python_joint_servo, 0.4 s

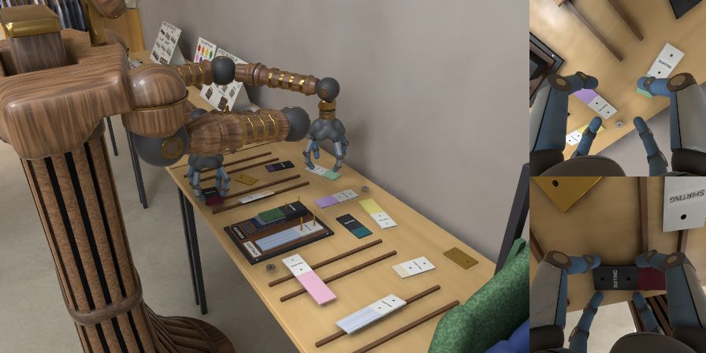R joints -7 79 -104 107 77 -85 -96, 366 208 23, 0 -9 -100, -84 -54 5, 92, tips 0 -56 179, 56 0 179, 0 56 179, -56 0 179. L joints 18 84 -92 78 84 -86 -33, 763 9 114, 0 0 -100, 4 100 0, 100, tips 0 60 178, 60 0 179, 0 -60 179, -60 0 179. Torso joints 343. Base. Camera -183 -1224 928, 42 76 -49, 86 -50 -4
right.servo_j([-0.121, 1.377, -1.810, 1.875, 1.346, -1.485, -1.680])
right.gripper.move(0.092)
right.move_thumb(0.000, -0.056, 0.179)
right.move_index(0.056, 0.000, 0.179)
right.move_middle(0.000, 0.056, 0.179)
right.move_ring(-0.056, 0.000, 0.179)
left.servo_j([0.322, 1.464, -1.613, 1.361, 1.470, -1.508, -0.570])
left.gripper.move(0.100)
left.move_thumb(0.000, 0.060, 0.178)
left.move_index(0.060, 0.000, 0.179)
left.move_middle(0.000, -0.060, 0.179)
left.move_ring(-0.060, 0.000, 0.179)
torso.move(0.343)
base.move(0.000, 0.000, 0.000)

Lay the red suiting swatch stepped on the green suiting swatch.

right.gripper.move(0.076)
right.move_thumb(0.000, -0.048, 0.177)
right.move_index(0.045, 0.000, 0.177)
right.move_middle(0.000, 0.046, 0.177)
right.move_ring(-0.047, 0.000, 0.177)
left.move_thumb(0.000, 0.059, 0.178)
left.move_middle(0.000, -0.060, 0.178)
left.move_ring(-0.061, 0.000, 0.179)
